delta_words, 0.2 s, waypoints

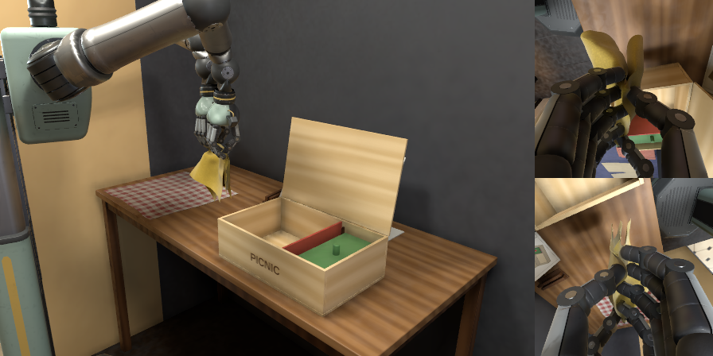R -129 339 1239, -7 99 10, -89 -2 -46, 0, tips 0 -7 144, 23 6 144, 0 9 147, -23 -4 145. L -166 340 1322, 4 99 -13, 90 2 45, 0, tips 0 12 145, 23 -8 145, 0 -6 148, -23 3 145. Base. Camera 1437, 0 32 95, 100 0 0

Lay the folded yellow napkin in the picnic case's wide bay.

R near 2 tipaway 0t500510495i500500500m500490496r500497499 L near 1 cw 1 close 1t500487494i500502499m500511496r500504498 B496441529
